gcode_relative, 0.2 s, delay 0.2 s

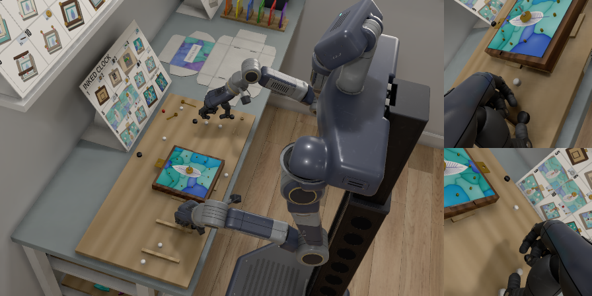R 434 -235 94, 0 0 -100, 91 40 0, 19, tips 17 23 106, 17 71 108, 6 43 74, -10 40 66, -21 39 60. L 364 178 32, 0 0 -100, -82 57 0, 15, tips 17 -26 107, 17 -68 108, 6 -43 74, -10 -40 66, -21 -39 60. Base. Camera 95 982 1330, 16 -65 -74, -95 -30 6

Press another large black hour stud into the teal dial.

T2 G91 G1 X0.0 Y0.1 Z-1.2 A0.0 B0.0 C0.0 S15.0
